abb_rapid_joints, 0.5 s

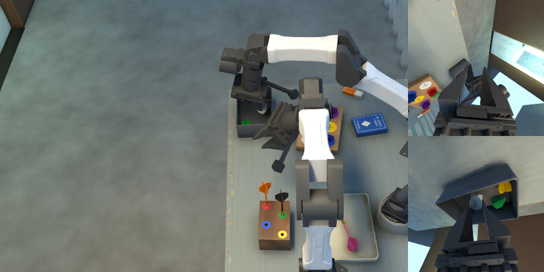R joints 27 54 38 77 98 2, 503 -103 66, 23 -4 -97, -39 91 -13, 25. L joints 55 -1 105 46 130 -36, 354 100 190, 75 5 -66, 65 16 75, 32. Camera -246 841 1323, 49 -45 -75, -77 -62 -13
T_ROB_R: MoveAbsJ [26.6,54.0,37.7,77.0,98.0,1.9], vmax, fine, tool0;
T_ROB_R: g_MoveTo 25.4;
T_ROB_L: MoveAbsJ [55.5,-1.0,104.5,46.2,130.2,-35.6], vmax, fine, tool0;
T_ROB_L: g_MoveTo 32.0;

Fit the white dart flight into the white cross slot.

T_ROB_R: MoveAbsJ [27.0,42.8,44.5,78.8,91.2,12.0], vmax, fine, tool0;
T_ROB_R: g_MoveTo 23.5;
T_ROB_L: MoveAbsJ [63.5,-3.5,118.6,23.1,132.3,-53.4], vmax, fine, tool0;
